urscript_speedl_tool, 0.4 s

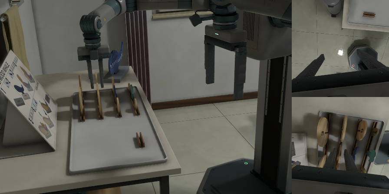R -233 524 1506, 0 100 0, 99 0 16, 30. L 199 368 995, 0 100 0, -39 0 92, 128. Base. Camera 1353, -2 36 93, 100 5 0

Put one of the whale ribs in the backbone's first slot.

speedl(in_tool([-0.001, 0.000, 0.002, 0.00, 0.00, -0.02]), a=5) # right
rq_move(255) # right
speedl(in_tool([0.000, 0.000, 0.000, 0.00, 0.00, 0.00]), a=5) # left
rq_move(0) # left
set_base([0.000, 0.000, 0.000])
